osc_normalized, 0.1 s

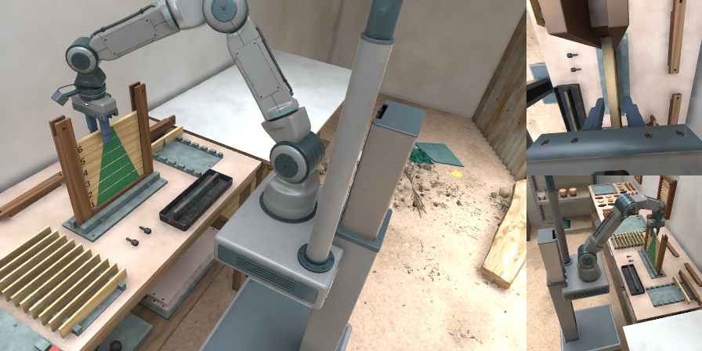R 570 162 260, 0 0 -100, 100 -1 0, 32. Base. Camera -167 770 827, 30 -74 -60, -89 -45 10

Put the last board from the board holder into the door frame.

[0.001, -0.006, 0.104, 0.000, 0.000, 0.000, 0.42, 0.000, 0.000, 0.000]
